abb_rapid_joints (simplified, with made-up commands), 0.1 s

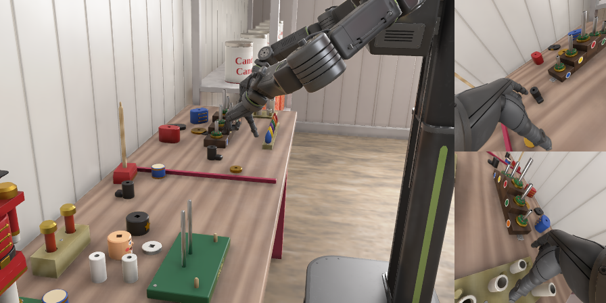R joints 45 62 -72 57 127 -40 -75, 510 -453 64, 0 0 -100, 77 64 0, 59, tips 13 -11 103, 13 85 105, 5 37 62, -9 34 55, -18 32 50. L joints 52 49 -90 113 23 -47 81, 454 99 104, -6 -27 -96, -99 17 2, 61, tips 13 10 103, 12 -89 104, 5 -36 62, -8 -34 56, -18 -33 50. Torso joints 765. Base. Camera 249 1355 507, 18 -92 -34, -98 -19 1
T_ROB_R: MoveAbsJ [44.8,61.8,-72.3,57.3,127.3,-40.4,-74.7], v10, fine, tool0;
T_ROB_R: g_MoveTo 59.2;
T_ROB_R: Set_thumb [12.5,-10.9,103.1];
T_ROB_R: Set_index [12.8,85.4,105.0];
T_ROB_R: Set_middle [5.2,36.5,62.1];
T_ROB_R: Set_ring [-8.7,33.9,55.2];
T_ROB_R: Set_little [-18.0,32.4,49.6];
T_ROB_L: MoveAbsJ [52.0,49.0,-89.8,112.7,22.6,-47.0,81.1], v10, fine, tool0;
T_ROB_L: g_MoveTo 60.7;
T_ROB_L: Set_thumb [12.7,10.4,103.2];
T_ROB_L: Set_index [12.4,-89.3,103.5];
T_ROB_L: Set_middle [5.0,-36.4,62.1];
T_ROB_L: Set_ring [-8.2,-33.9,55.7];
T_ROB_L: Set_little [-17.7,-32.7,50.3];
Set_torso [764.6];
Set_base [0.0,0.0,0.0];

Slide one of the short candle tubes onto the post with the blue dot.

T_ROB_R: MoveAbsJ [44.5,61.4,-72.1,56.6,127.5,-40.5,-75.3], v30, fine, tool0;
T_ROB_R: g_MoveTo 45.2;
T_ROB_R: Set_thumb [12.5,0.9,104.1];
T_ROB_R: Set_index [12.8,75.5,105.1];
T_ROB_R: Set_middle [5.2,36.5,62.2];
T_ROB_R: Set_ring [-8.7,33.9,55.1];
T_ROB_R: Set_little [-17.8,32.4,49.5];
T_ROB_L: Set_thumb [12.8,10.6,103.6];
T_ROB_L: Set_index [12.5,-89.4,103.5];
T_ROB_L: Set_middle [5.0,-36.7,61.7];
T_ROB_L: Set_ring [-8.3,-33.6,55.2];
T_ROB_L: Set_little [-18.0,-33.2,49.6];
Set_base [0.0,0.2,0.0];
